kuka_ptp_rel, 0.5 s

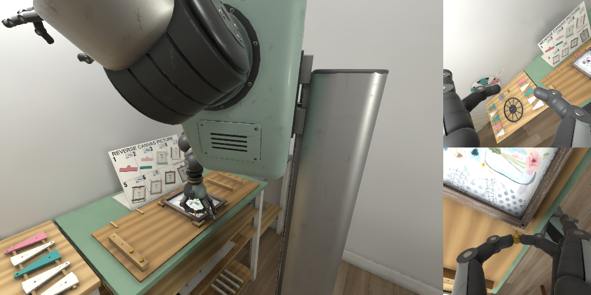R joints 70 52 -125 121 -48 -35 -41, 288 -252 66, 0 0 -100, -98 -18 0, 8, tips 0 -14 128, 23 79 145, 0 11 130, -23 84 143. L joints 146 33 -99 128 -62 2 -146, 498 12 666, 68 -35 -65, -73 -45 -52, 53, tips 0 36 132, 23 -103 129, 0 -34 134, -23 -102 129. Torso joints 916. Base. Camera -32 434 611, 28 -91 -32, -95 -30 2

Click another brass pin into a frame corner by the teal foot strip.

R: PTP_REL {A1 -2.64, A2 2.19, A3 2.01, A4 -0.01, A5 0.45, A6 -0.99, A7 -2.56}
R: GRIP(0.0)
L: PTP_REL {A1 0.07, A2 -0.08, A3 0.05, A4 -0.08, A5 -0.03, A6 0.10, A7 0.02}
L: GRIP(53.3)
